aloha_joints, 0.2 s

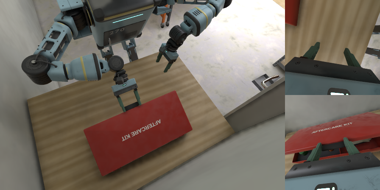R joints 119 45 -98 127 -152 80 91, 569 -167 993, 85 0 -53, -1 -100 0, 70. L joints 140 46 -120 135 89 -50 -4, 376 121 920, 8 -34 -94, -100 -3 -8, 80. Torso joints 403. Base. Camera 838 -279 1690, -38 24 -89, 44 90 5
[2.440, 0.810, -2.091, 2.350, 1.558, -0.874, -0.064, 0.72, 2.073, 0.778, -1.716, 2.209, -2.647, 1.398, 1.597, 0.64, 0.403, 0.000, 0.000, 0.000]

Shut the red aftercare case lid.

[2.440, 0.810, -2.091, 2.348, 1.559, -0.874, -0.066, 0.72, 2.020, 0.787, -1.731, 2.212, -2.690, 1.376, 1.615, 0.55, 0.403, 0.000, 0.000, 0.000]
